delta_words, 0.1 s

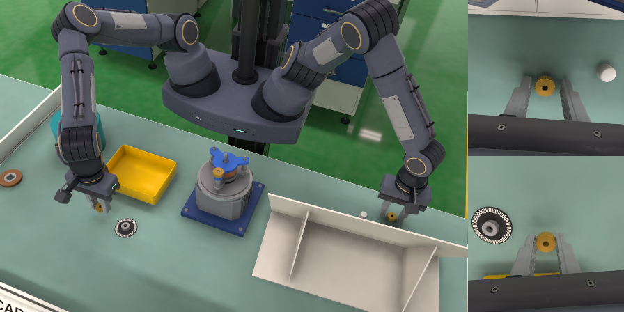R -291 879 611, 0 100 1, -94 0 33, 24. L 449 901 621, 0 100 -1, -94 0 35, 36. Base. Camera 916, 3 74 67, 100 -4 0

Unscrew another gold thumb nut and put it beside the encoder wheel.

R down 19 cw 1 close 24 L right 0 B500500500
